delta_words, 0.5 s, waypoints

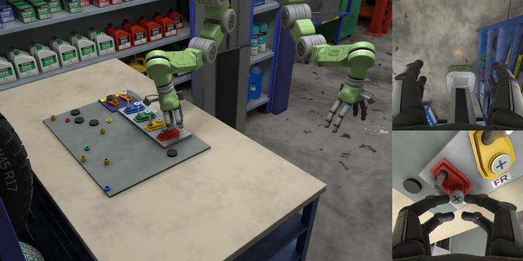R -81 764 1180, 21 98 1, -4 0 100, 23, tips 18 -20 131, 18 19 131, -18 14 130, -18 -14 130. L 533 750 1176, 0 100 0, -86 0 -51, 126, tips 18 74 147, 18 -74 147, -18 -74 147, -18 74 147. Base. Camera 826, -1 55 83, 100 1 0

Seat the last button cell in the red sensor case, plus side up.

R left 1 down 14 away 2 tipaway 0 close 4t500501499i500498499m500499500r500500500 L right 0 B500500500
